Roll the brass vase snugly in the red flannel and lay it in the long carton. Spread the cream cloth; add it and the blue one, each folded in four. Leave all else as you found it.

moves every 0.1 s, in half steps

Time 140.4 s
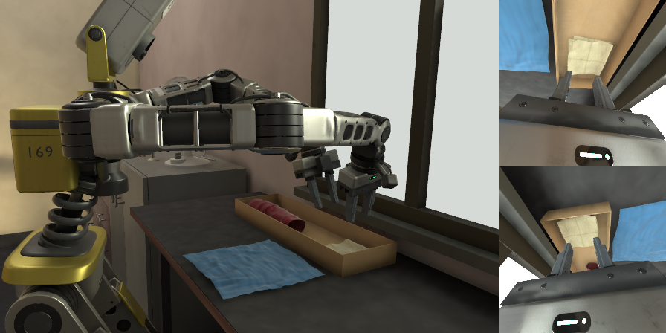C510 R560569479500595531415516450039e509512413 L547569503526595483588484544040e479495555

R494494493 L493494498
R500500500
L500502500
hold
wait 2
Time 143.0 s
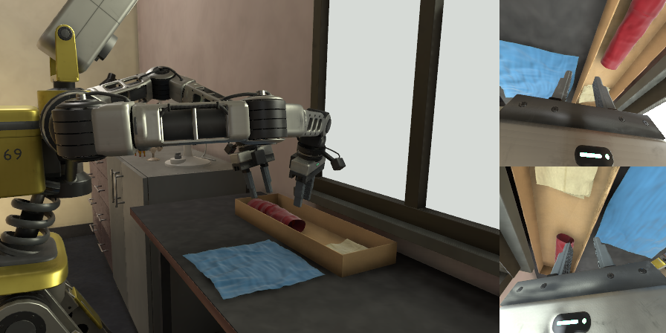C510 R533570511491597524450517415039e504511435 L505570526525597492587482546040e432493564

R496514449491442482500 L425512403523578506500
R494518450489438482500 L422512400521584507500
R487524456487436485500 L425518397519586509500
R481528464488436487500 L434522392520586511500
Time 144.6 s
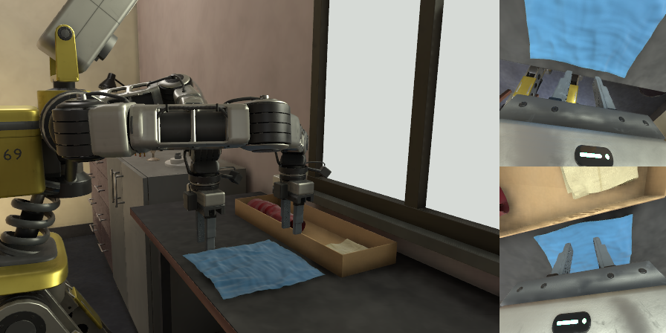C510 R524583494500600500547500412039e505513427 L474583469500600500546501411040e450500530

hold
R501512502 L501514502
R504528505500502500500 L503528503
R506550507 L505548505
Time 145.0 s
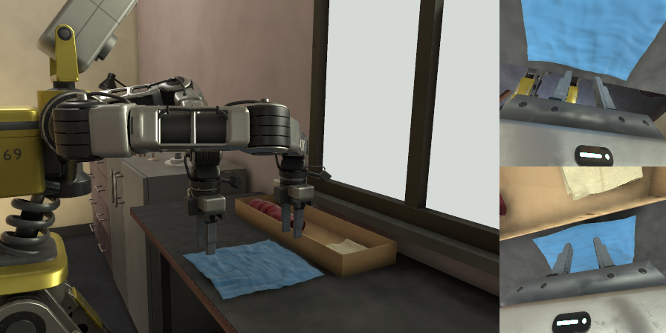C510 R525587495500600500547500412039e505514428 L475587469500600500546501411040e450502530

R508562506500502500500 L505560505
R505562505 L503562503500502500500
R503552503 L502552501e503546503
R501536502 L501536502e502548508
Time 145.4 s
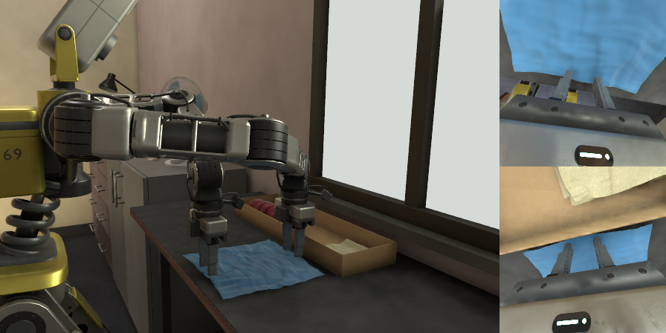C510 R526599496500600500546500411039e504521431 L475599470499600500546501411040e452510529

R500522500 L501524502e500534508
R500512500 L500512500e500518506
R500506500e500500500 Le497514505
Re501496502 L500502500500500500500
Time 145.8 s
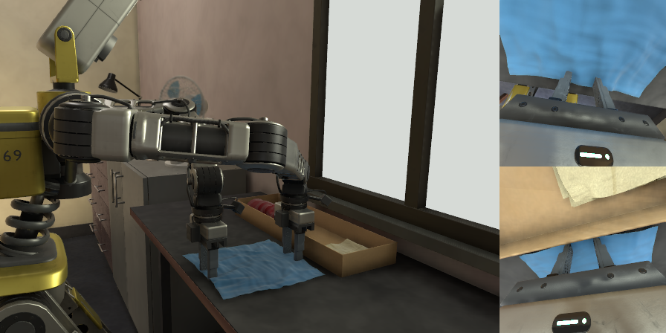C510 R526601496500600500546500411039e504523432 L476601470500600500546500411040e451516530

hold
hold
R500502500500500500490 L500502500500500500490
hold
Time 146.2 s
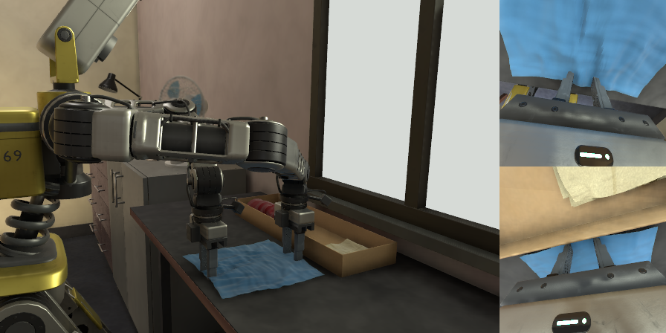C510 R526601496500600500546500411030e504522432 L476601470500600500546500411030e451516531

hold
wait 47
R500502500500500500490 L500502500500500500490
R500502500500500500490 L500502500500500500490
R500502500500500500496 L500502500500500500490
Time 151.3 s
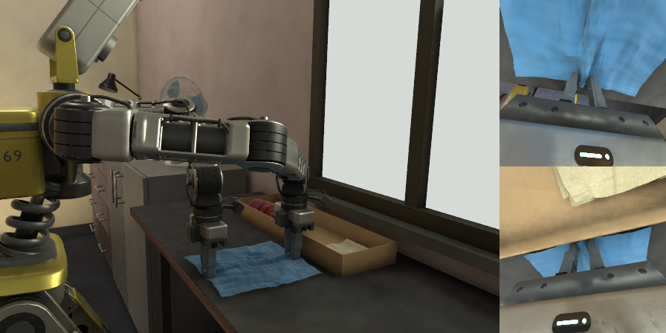C510 R526601496500600500546500411020e504522432 L476601470500600500546500411020e451516531

L498502501500500500496
hold
hold
R500502500500500500492 L500502500501500502492
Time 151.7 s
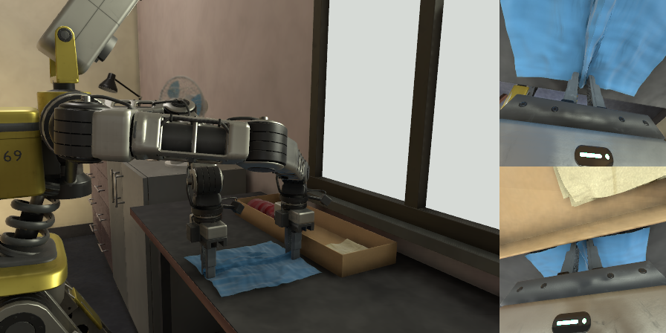C510 R526601496500600500546500411016e504522432 L476601470501600500546500411016e451516531

L500502500501500502492
R502502499500500500497 L500502500500500500497
hold
R499502498500500500505 L501502502500500500504
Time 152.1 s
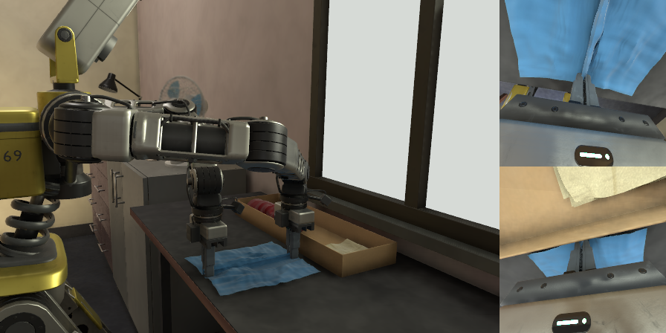C510 R526601496500600500546500411002e504522432 L476601470500600500546500411002e451516531

hold
hold
R500502500500500500495 L500502500500500500495
hold
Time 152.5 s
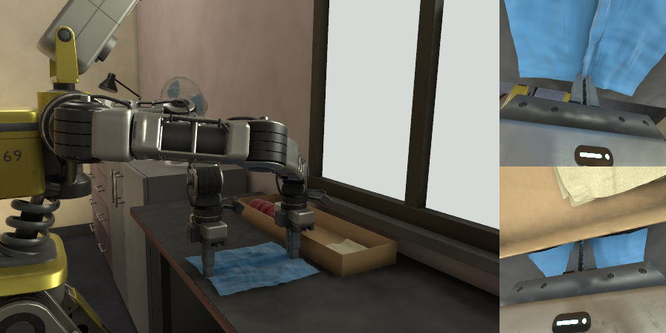C510 R526601496500600500546500411002e504522431 L476601470500600500546500411003e451516531

hold
hold
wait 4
R501486496 L499486498
R502466491 L500466494
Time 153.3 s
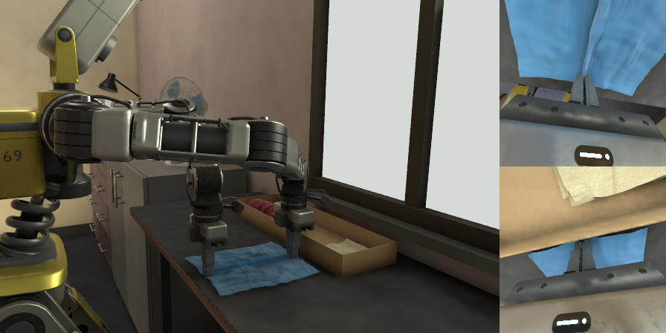C510 R526601496500600500546500411002e504522431 L475601470500600500546500411002e451515531

R504436484500502500500 L501436487
R504414478 L499414482500502500500
R504400472500502500500 L501402475
R505398467 L502400470501502502500
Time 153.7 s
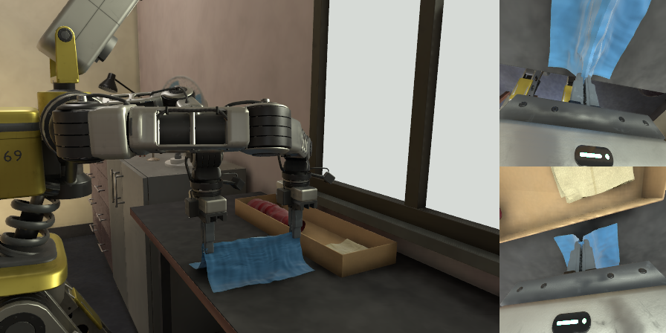C510 R526586492500600500545500411002e505513424 L476586467501600500545499411002e451506530

R505404467499504502500 L500404471501502502500
R501420475 L498420478
R494460500 L492460500500502500500
R486504525 L482504526
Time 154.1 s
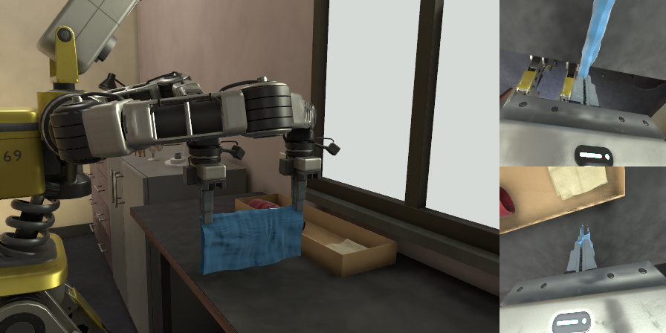C510 R527567487500600500544500410002e505506419 L475567462500600500544500410002e450499528

R476546548e501514541 L476546548
R471572560e501528554 L471572560
R469584565501500498500e498534565 L469584565
R469586567e494542566 L467584568
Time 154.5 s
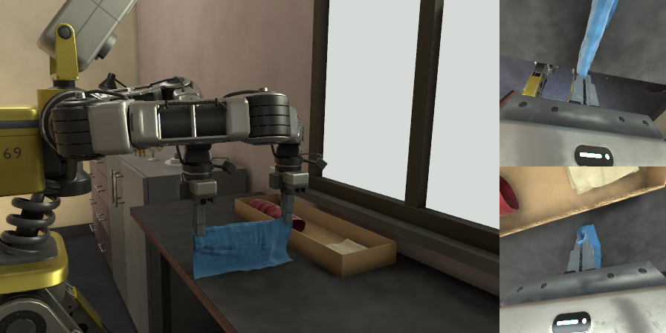C510 R521580499500600500544500410002e505511430 L469580474500600500543500410002e449503539

R468578569 L466578570
R466570572 L466570570
R467556568 L467556568
R471538560 L471538560
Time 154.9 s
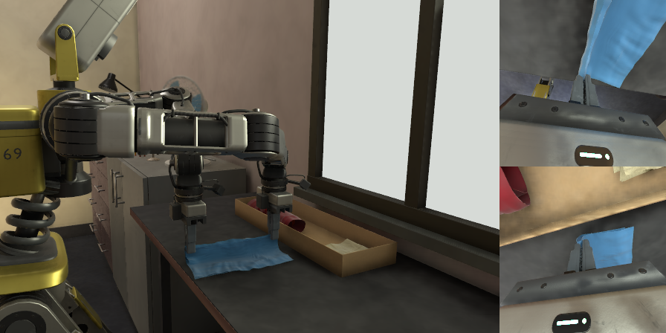C510 R514596513500600500544500410002e501520445 L462595489500600500543500410002e445508551

R482520540 L480520541
R491510521 L490510522
R498502507
hold
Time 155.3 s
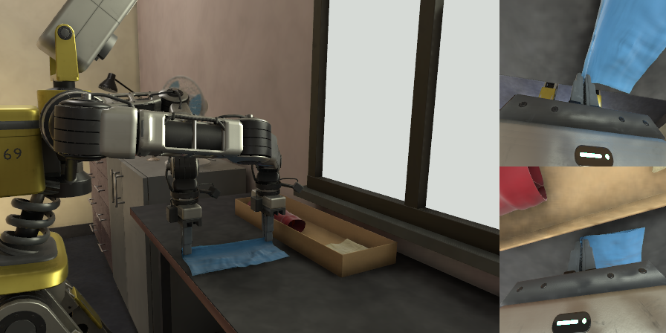C510 R511598519500600500544500410002e498522451 L459598495500600500543500410002e442509556

hold
R500500500 L500500500
hold
L498500501
R499500502500500500510 L499500502500500500510
R497500505500500500508 L497500505500500500508
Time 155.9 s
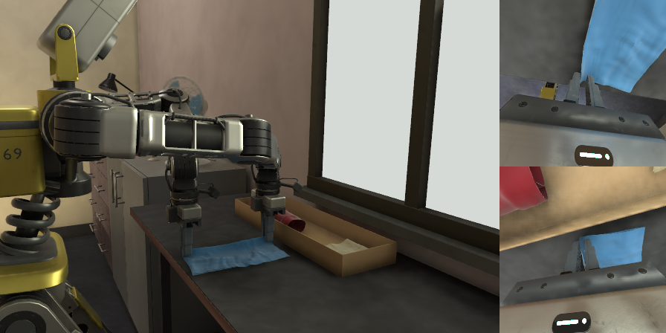C510 R511598520500600500544500410011e498522451 L459598495500600500543500410012e442509556

R498500507500500500514 L498500507500500500511
R500500508 L495498505
R502496508500500500519 L492496502500500500507
R509486508 L487488499
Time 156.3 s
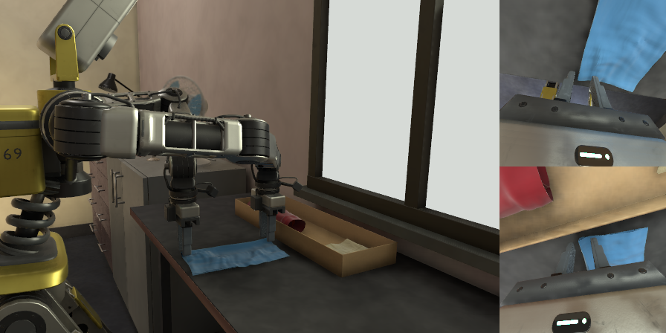C510 R511598521500600500544500410030e497523453 L458598496500600500543500410030e441509557

R515474508500502500500 L484476496500498500500
R512460499501512502500 L491458498498490499500
R506448484503526503506 L501446504496476499505
R499448459508548506500 L521446515491450498500
